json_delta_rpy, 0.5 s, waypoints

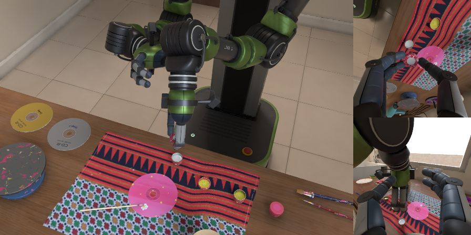R 608 -89 238, 82 55 18, 52 -84 16, 55, tips 0 -43 146, 12 29 147, -12 29 147. L 658 -30 111, 7 -7 -100, 90 43 4, 25, tips 0 21 145, 12 -22 146, -12 -21 146. Camera 1110 140 702, -64 -24 -73, -36 93 1

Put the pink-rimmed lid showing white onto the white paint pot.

{"right": {"position": {"x": -60.6, "y": -30.7, "z": -4.6}, "rotation": {"roll": -10.1, "pitch": -36.3, "yaw": 1.9}, "grip": 0.34, "thumb": {"thumb_x": 0.0, "thumb_y": 12.7, "thumb_z": -0.2}, "index": {"index_x": 0.0, "index_y": -0.7, "index_z": 0.1}, "middle": {"middle_x": 0.0, "middle_y": -0.1, "middle_z": -0.1}}, "left": {"position": {"x": -0.7, "y": -3.7, "z": -24.0}, "rotation": {"roll": 5.0, "pitch": 6.2, "yaw": 0.9}, "grip": 0.08, "thumb": {"thumb_x": 0.0, "thumb_y": -3.0, "thumb_z": -1.0}, "index": {"index_x": 0.0, "index_y": 3.0, "index_z": -1.0}, "middle": {"middle_x": 0.0, "middle_y": 4.0, "middle_z": -1.0}}}
